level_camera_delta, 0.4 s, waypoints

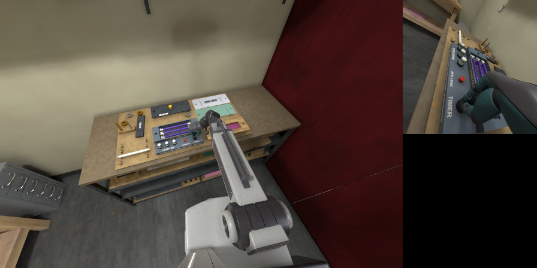R -45 764 564, 1 100 0, -97 0 23, 2, tips 15 40 120, 23 57 122, 6 56 122, -9 31 78, -18 32 70. Base. Camera 1659, 0 80 60, 100 0 0

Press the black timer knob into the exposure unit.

R500501502499500499498t503522489i498486495m499489495r500499496l502499496 B500500500
